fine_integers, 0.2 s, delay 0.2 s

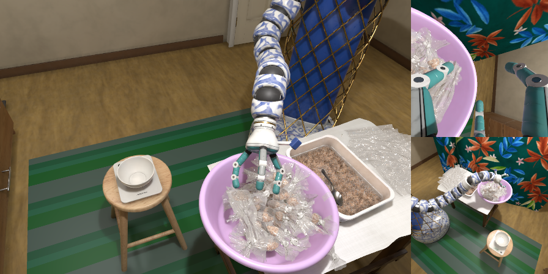R 1049 -53 865, 81 20 -55, 48 -77 42, 104, tips 0 -60 146, 52 30 147, -52 30 146. Camera 1548 -5 1507, -66 -26 -70, -40 92 3
104902,-5264,86474,24666,9951,14116,10443,0,-6031,14626,5195,3019,14705,-5229,2994,14642

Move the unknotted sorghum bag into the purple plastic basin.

103064,-5712,88954,24706,9924,14010,10492,0,-6044,14625,5193,3030,14700,-5290,2990,14626
